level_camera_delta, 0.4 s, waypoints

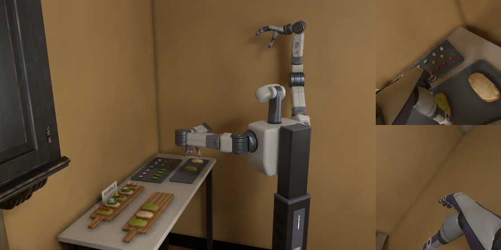R 479 3 2111, -60 73 35, -61 -69 40, 96, tips 15 -12 123, 21 106 124, 4 106 125, -13 107 122, -28 104 102. L 10 774 2140, 1 100 -1, 96 -1 -27, 66, tips 14 8 124, 15 -101 125, 6 -43 74, -10 -40 66, -21 -39 59. Base. Camera 871, -1 25 97, 100 2 0

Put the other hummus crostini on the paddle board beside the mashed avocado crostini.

R500500500 L536533594501500501499t500500500i500498500m500500500r500500500l500500500 B500500500
